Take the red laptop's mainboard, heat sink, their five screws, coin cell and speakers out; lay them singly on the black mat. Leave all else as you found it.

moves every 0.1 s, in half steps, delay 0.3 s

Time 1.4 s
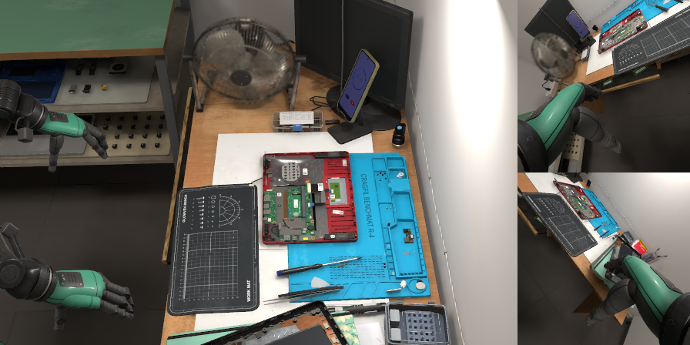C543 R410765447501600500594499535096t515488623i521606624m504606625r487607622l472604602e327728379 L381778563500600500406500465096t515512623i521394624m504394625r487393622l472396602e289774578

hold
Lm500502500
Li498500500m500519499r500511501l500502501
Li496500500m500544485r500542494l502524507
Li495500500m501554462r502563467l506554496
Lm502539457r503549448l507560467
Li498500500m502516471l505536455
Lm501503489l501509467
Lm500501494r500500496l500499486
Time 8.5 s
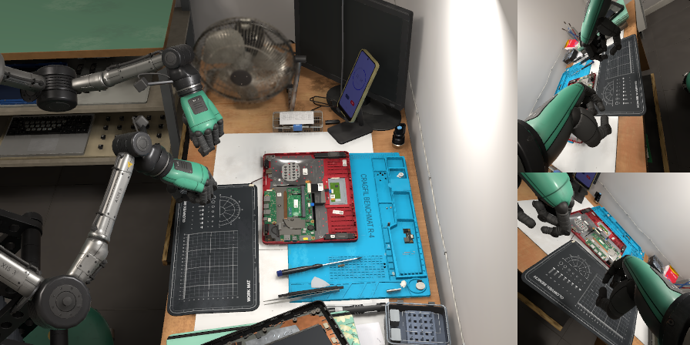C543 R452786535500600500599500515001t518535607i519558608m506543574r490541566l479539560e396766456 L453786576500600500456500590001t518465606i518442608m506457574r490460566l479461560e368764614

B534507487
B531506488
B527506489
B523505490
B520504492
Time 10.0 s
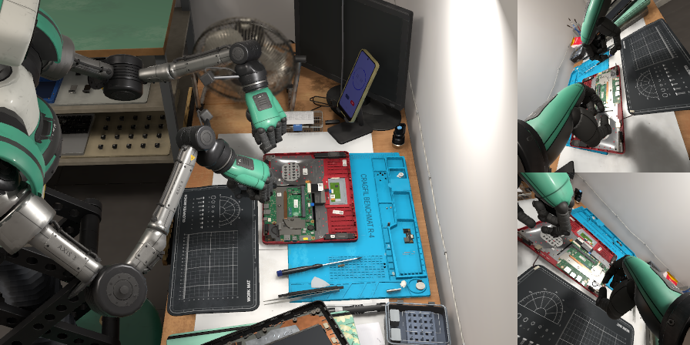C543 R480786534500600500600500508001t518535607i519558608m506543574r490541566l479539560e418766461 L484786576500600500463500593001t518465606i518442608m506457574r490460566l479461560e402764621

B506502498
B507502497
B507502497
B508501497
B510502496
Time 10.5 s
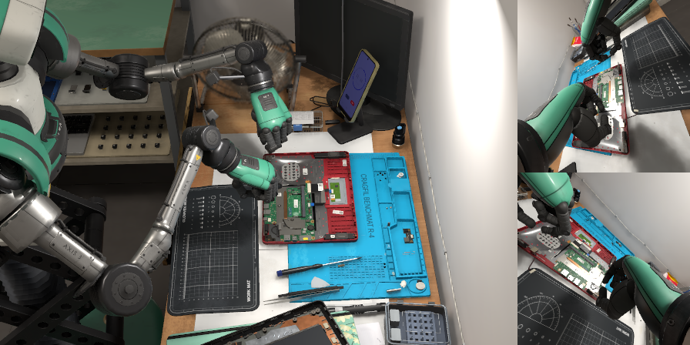C543 R483786535500600500600500507001t518535607i519558608m506543574r490541566l479539560e421766461 L488786576500600500464500593001t518465606i518442608m506457574r490460566l479461560e406764622

B511502496
B511502496
B510502496
B511503495
B511503495
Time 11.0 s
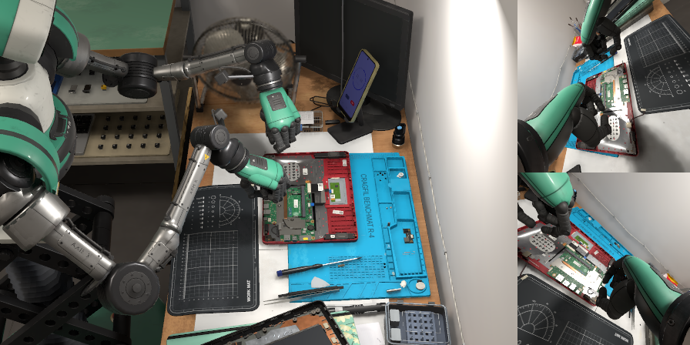C543 R488786534500600500600500505001t518535607i519558608m506543574r490541566l479539560e425766462 L493786575500600500465500594001t518465606i518442608m506457574r490460566l479461560e412764622

B511502495
B511502496
B511502496
B511503496
B510502496
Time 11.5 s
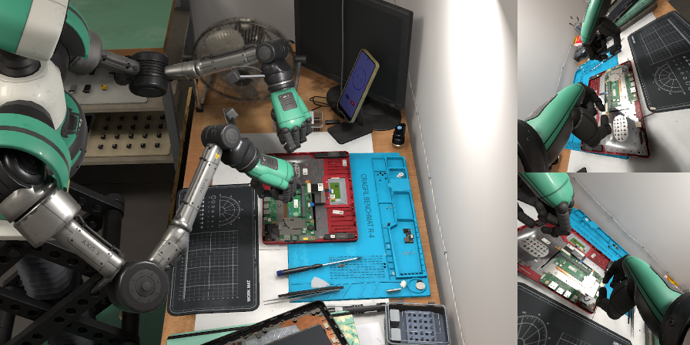C543 R494786534500600500600500504001t518535607i519558608m506543574r490541566l479539560e429766462 L499786575500600500466500594001t518465606i518442608m506457574r490460566l479461560e419764623

B510502496
B509502496
B509502496
B508502497
B507502497
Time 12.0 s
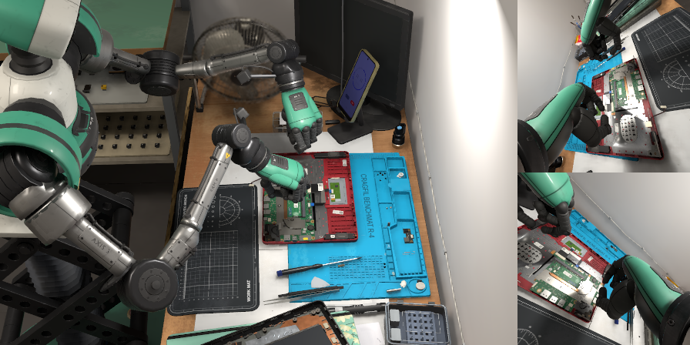C543 R499786533500600500600500502001t518535607i519558608m506543574r490541566l479539560e433766463 L505786574500600500468500595001t518465606i518442608m506457574r490460566l479461560e425764624

B506501498
B505501498
B504501499
B503501499
hold
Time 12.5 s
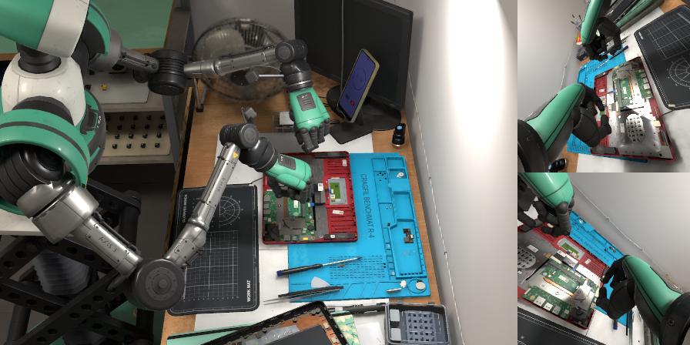C543 R502786533500600500600500501001t518535607i519558608m506543574r490541566l479539560e435766463 L508786574500600500469500595001t518465606i518442608m506457574r490460566l479461560e429764624

hold
hold
B501500499
hold
B502500499
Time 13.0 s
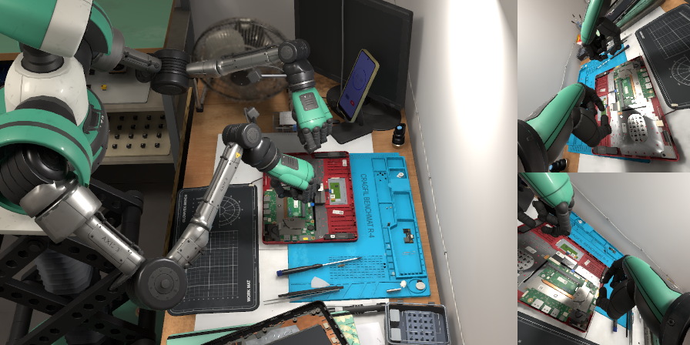C543 R503786533500600500600500501001t518535607i519558608m506543574r490541566l479539560e436766463 L509786574500600500469500595001t518465606i518442608m506457574r490460566l479461560e430764624

B502501499
B503501499
B503501499
B504500499
B504501498
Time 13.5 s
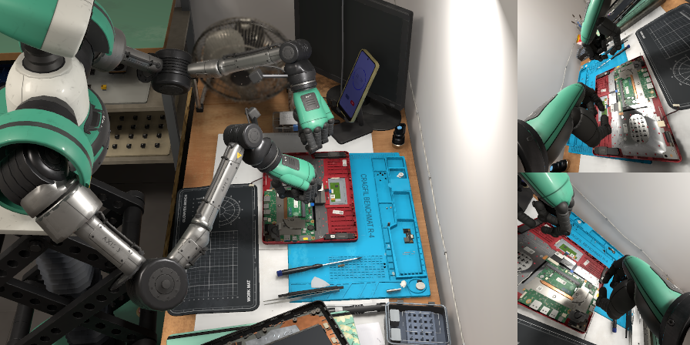C543 R503786533500600500600500501001t518535607i519558608m506543574r490541566l479539560e437766463 L510786574500600500469500595001t518465606i518442608m506457574r490460566l479461560e431764624

B504501498
B504501498
B505501498
B505501498
B505501498
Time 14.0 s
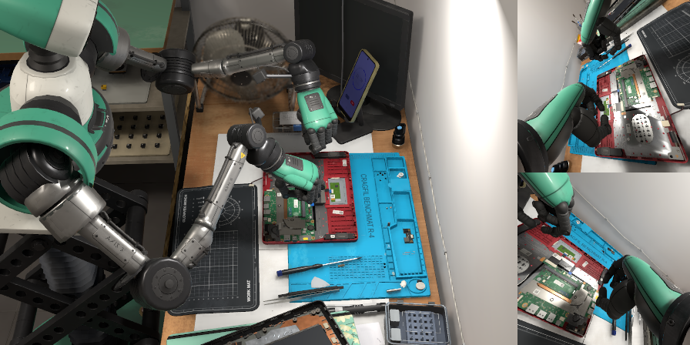C543 R505786533500600500600500500001t518535607i519558608m506543574r490541566l479539560e438766463 L512786574500600500470500595001t518465606i518442608m506457574r490460566l479461560e434764625

B505501498
B506501498
B506501498
B506502498
B505502497
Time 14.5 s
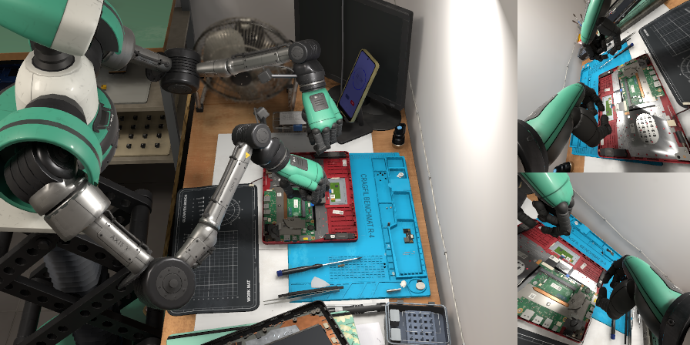C543 R508786532500600500600500500001t518535607i519558608m506543574r490541566l479539560e440766464 L515786573500600500470500596001t518465606i518442608m506457574r490460566l479461560e437764625

B506501497
B506501498
B506501498
B505501498
B504501498
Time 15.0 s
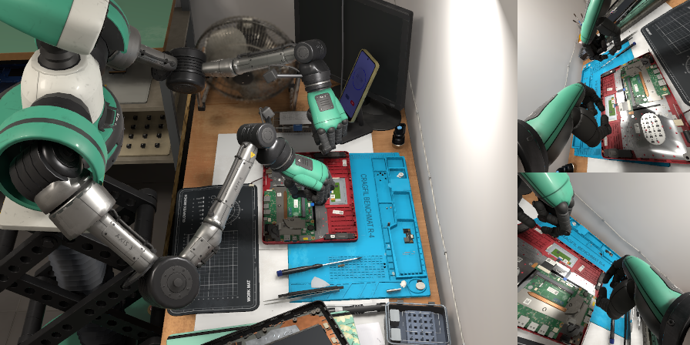C543 R510786532500600500600500499001t518535607i519558608m506543574r490541566l479539560e442766464 L518786573500600500471500596001t518465606i518442608m506457574r490460566l479461560e440764625

B504501498
B504501498
B504501499
B499499501
B492497503
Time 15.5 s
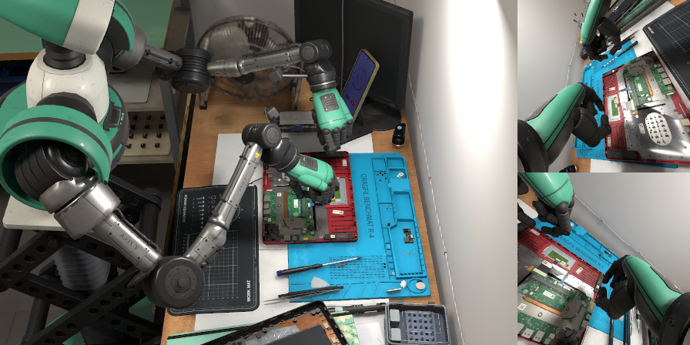C543 R513786532500600500600500498001t518535607i519558608m506543574r490541566l479539560e444766464 L520786572500600500472500596001t518465606i518442608m506457574r490460566l479461560e443764625

B488495505
hold
hold
hold
hold
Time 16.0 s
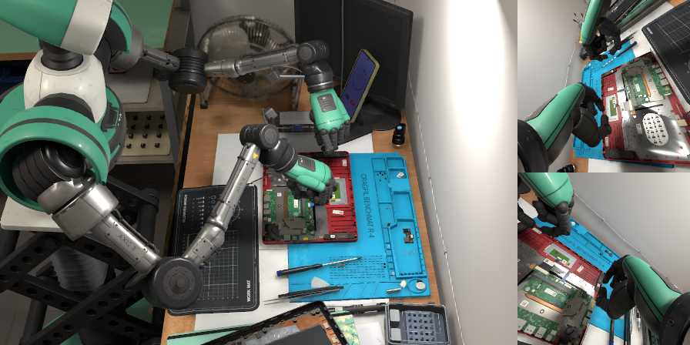C543 R510786532500600500600500499001t518535607i519558608m506543574r490541566l479539560e442766463 L517786572500600500471500596001t518465606i518442608m506457574r490460566l479461560e440764624

hold
hold
hold
hold
hold
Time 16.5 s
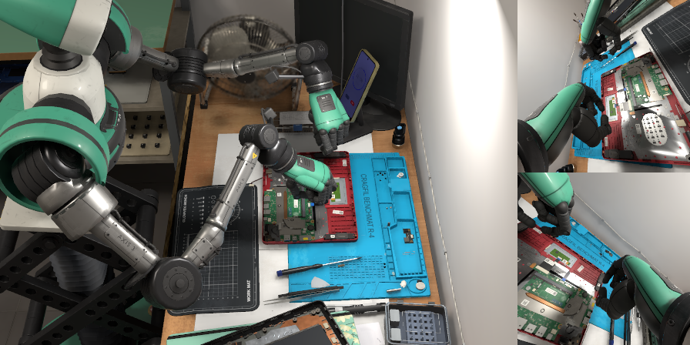C543 R510786532500600500600500499001t518535607i519558608m506543574r490541566l479539560e442766463 L518786572500600500471500596001t518465606i518442608m506457574r490460566l479461560e440764624

hold
hold
hold
hold
hold
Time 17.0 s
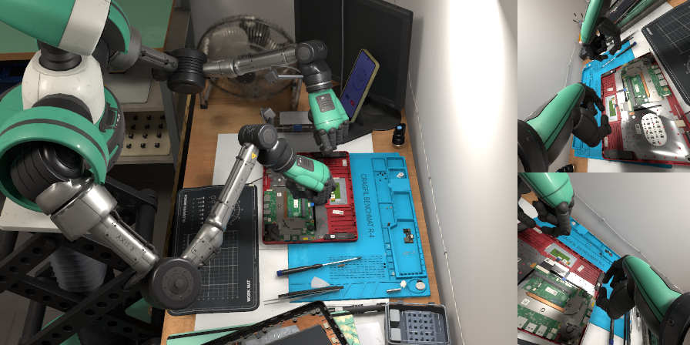C543 R511786532500600500600500499001t518535607i519558608m506543574r490541566l479539560e442766463 L518786572500600500471500596001t518465606i518442608m506457574r490460566l479461560e440764624

hold
Le499508486
Le497518468
Le495526452
Le497524448
Le498516462
hold
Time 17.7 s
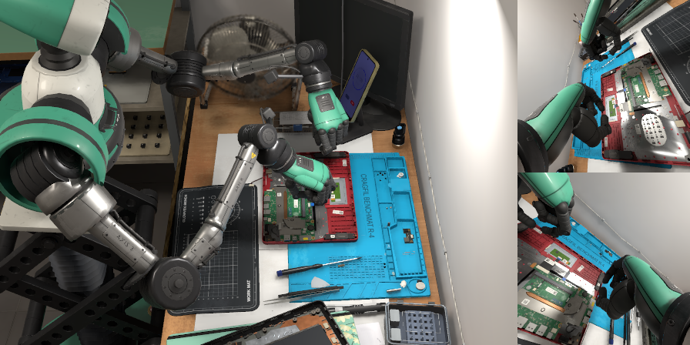C543 R510786532500600500600500499001t518535607i519558608m506543574r490541566l479539560e442766463 L518786572500600500471500596001t518465606i518442608m506457574r490460566l479461560e440766621

hold
hold
R498508500 L500514500
R498520500 L498532500
R496538500500502500500 L496558502500502500500
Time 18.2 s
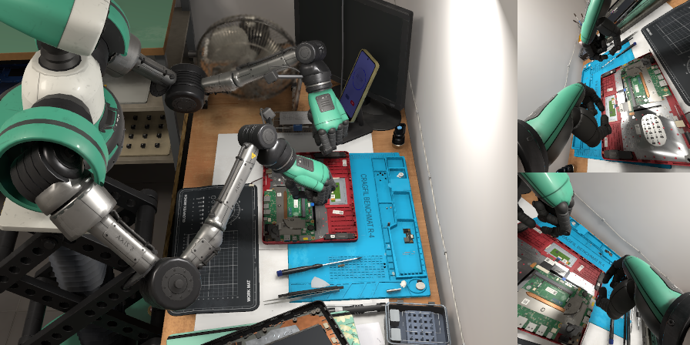C543 R510786532500600500600500499001t518535607i519558608m506543574r490541566l479539560e442766463 L518786572500600500471500596001t518465606i518442608m506457574r490460566l479461560e439769614

R496548502 L498572502
R496558502500504500500 L498574502500502500500
R496560502 L498560502
R496550502 L498540500
R498536502 L500520500
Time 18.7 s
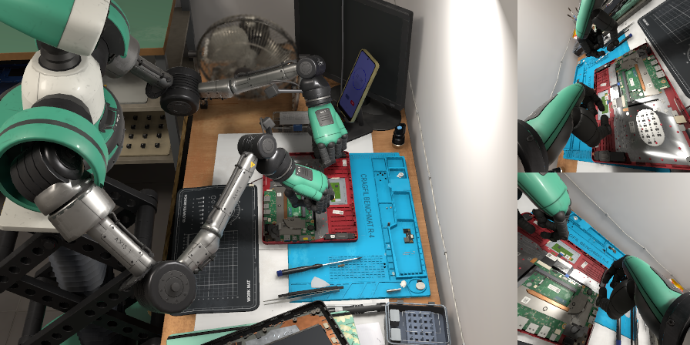C543 R510794532500600500600500498001t518535607i519558608m506543574r490541566l479539560e440768463 L518798572500600500472500596001t518465606i518442608m506457574r490460566l479461560e436772614

R498522500 L500506500
R498514500 L500502500
hold
hold
hold
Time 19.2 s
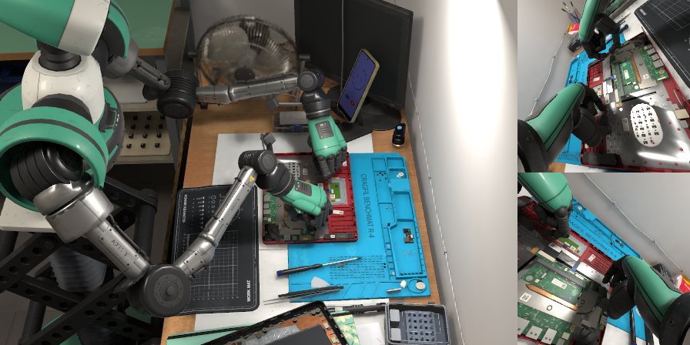C543 R509805532500600500600500497001t518535607i519558608m506543574r490541566l479539560e436771463 L518806573500600500472500596001t518465606i518442608m506457574r490460566l479461560e434773614

hold
hold
hold
R500498498
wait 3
L500502500
L500506498
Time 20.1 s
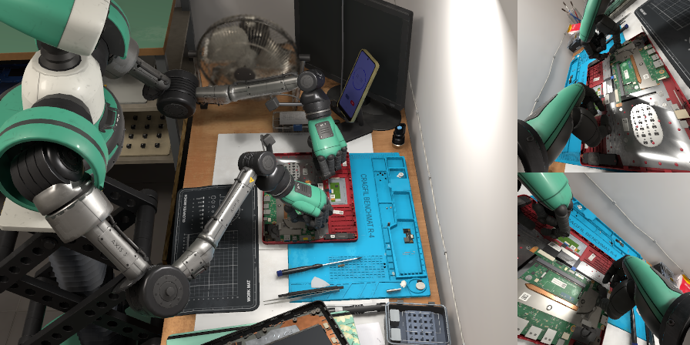C543 R509805532500600500600500497001t518535607i519558608m506543574r490541566l479539560e436771463 L518806573500600500472500596001t518465606i518442608m506457574r490460566l479461560e434773614

L500510496
L500510496
L500512496
L500512498
L500512498
L500508500
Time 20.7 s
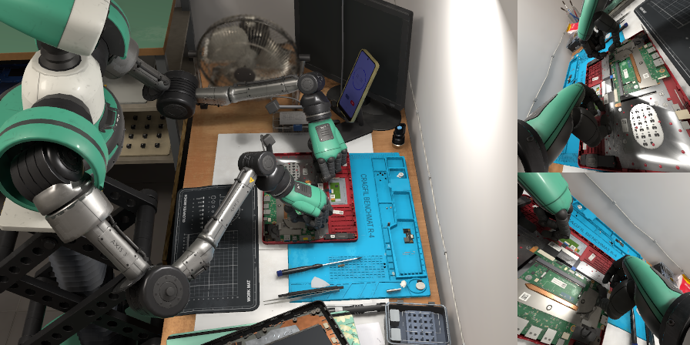C543 R509805532500600500600500497001t518535607i519558608m506543574r490541566l479539560e436771463 L518808572500600500472500596001t518465606i518442608m506457574r490460566l479461560e434773613

L500506500
L498498500i500499501
hold
L500500500
hold
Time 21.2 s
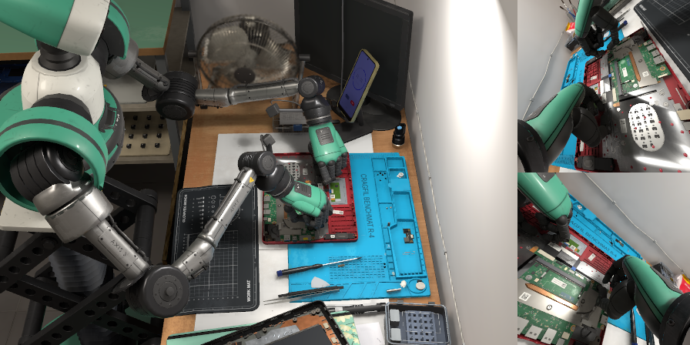C543 R509805532500600500600500497001t518535607i519558608m506543574r490541566l479539560e436771463 L518810572500600500472500596001t518465606i518442607m506457574r490460566l479461560e434774613

L500500500
hold
L500502500i499499500
L500504500
L498506500
hold
L498506500i499498501
hold
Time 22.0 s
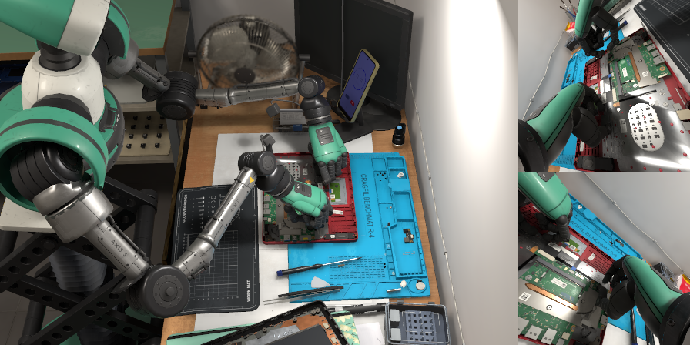C543 R509805532500600500600500497001t518535607i519558608m506543574r490541566l479539560e436771463 L518809572500600500472500596001t518465606i518442607m506457574r490460566l479461560e434774613

L498508500i499498502
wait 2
R500502500
R502506500 Li499498502
R502512498
R502512498
R500512498
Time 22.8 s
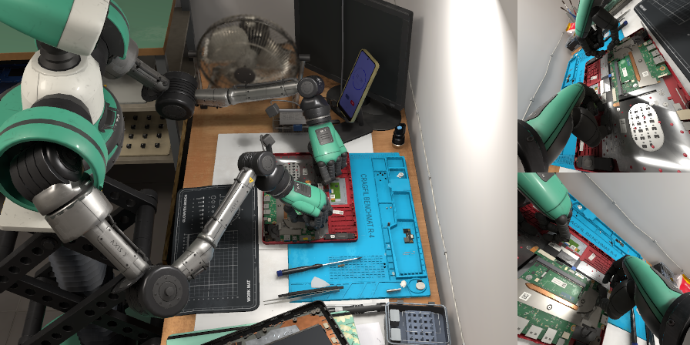C543 R509805532500600500600500497001t518535607i519558608m506543574r490541566l479539560e436771463 L518810572500600499472501596001t518465606i518442607m506457574r490460566l479461560e434774613

R500510500 Li499498503
R500508500
R502506500 Li499497503
R502504500 Li499497502
R500504500
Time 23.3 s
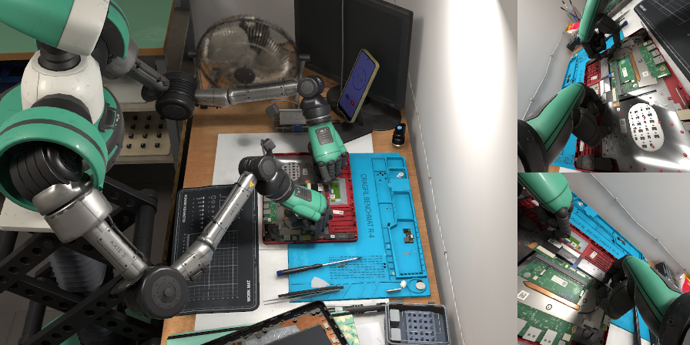C543 R509808532500600500600500497001t518535607i519558608m506543574r490541566l479539560e435772463 L518809572500600499472501596001t518465606i518442608m506457574r490460566l479461560e434774613

R500504500 L500508500
R500506500
R502506500
R500506500
R500500500
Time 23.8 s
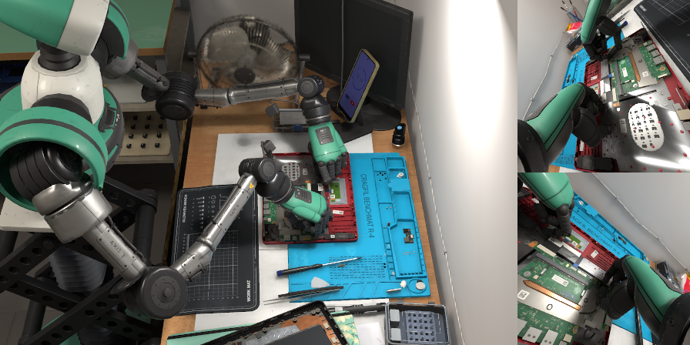C543 R509809532500600500600500497001t518535607i519558608m506543574r490541566l479539560e435772463 L518809572500600499472501596001t518465606i518442608m506457574r490460566l479461560e434774613

hold
Ri500501501
Li499497501
Ri499501501
hold
Li499497502
R502498500
R502496500
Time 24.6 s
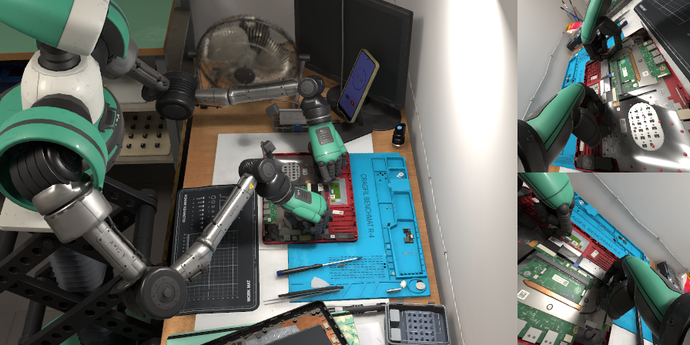C543 R509809532500600500600500497001t518535607i518558608m506543574r490541566l479539560e435772463 L518810572500600499472501596001t518465606i518441608m506457574r490460566l479461560e434774613

R504496498
R504498496 L498508498
R504502496
R502504498
hold
R500504500
